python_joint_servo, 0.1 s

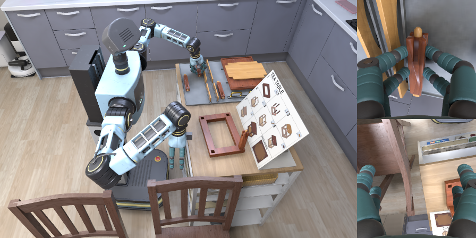R joints 1 98 30 123 -65 111 130, 327 -345 237, 0 0 -100, 0 100 0, 112, tips 19 -66 131, 19 66 131, -19 66 131, -19 -66 131. L joints 85 93 -92 120 -108 78 -140, 412 438 36, 20 17 -97, -96 -16 -22, 17, tips 19 17 130, 19 -17 130, -19 -18 131, -19 16 130. Torso joints 618. Base. Camera 370 -906 1076, -5 66 -75, 100 7 0
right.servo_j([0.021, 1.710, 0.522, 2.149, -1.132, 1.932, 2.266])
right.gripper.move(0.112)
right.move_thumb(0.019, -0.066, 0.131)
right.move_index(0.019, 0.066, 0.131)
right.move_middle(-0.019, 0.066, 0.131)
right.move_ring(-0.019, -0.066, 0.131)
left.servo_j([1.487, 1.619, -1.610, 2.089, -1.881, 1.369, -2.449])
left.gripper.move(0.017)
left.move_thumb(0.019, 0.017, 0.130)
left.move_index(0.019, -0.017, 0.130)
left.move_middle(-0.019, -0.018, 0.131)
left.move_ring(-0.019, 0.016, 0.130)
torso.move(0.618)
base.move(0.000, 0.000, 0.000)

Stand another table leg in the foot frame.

right.servo_j([0.022, 1.709, 0.522, 2.149, -1.133, 1.933, 2.266])
left.servo_j([1.537, 1.558, -1.539, 2.072, -1.820, 1.481, -2.435])
left.gripper.move(0.002)
left.move_thumb(0.019, -0.008, 0.118)
left.move_index(0.019, 0.019, 0.108)
left.move_middle(-0.019, 0.019, 0.108)
left.move_ring(-0.019, -0.019, 0.109)
